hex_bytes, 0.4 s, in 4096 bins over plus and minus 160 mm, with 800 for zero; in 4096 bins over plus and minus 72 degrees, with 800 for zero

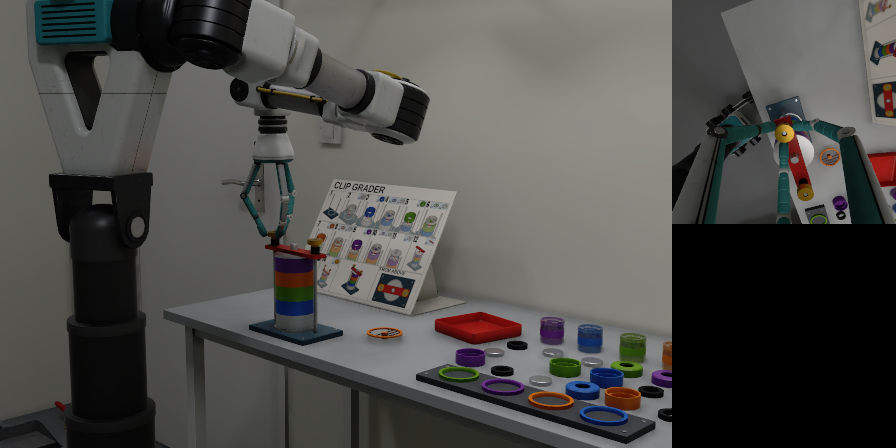R -128 279 1808, 0 100 0, 100 0 -8, 28, tips 0 -20 200, 19 11 200, -17 10 200. Base. Camera 1283, 0 14 99, 100 1 0

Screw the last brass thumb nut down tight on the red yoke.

7FF8027FE8028012E7C5E8007BF80182F81A8017B282E804800800800
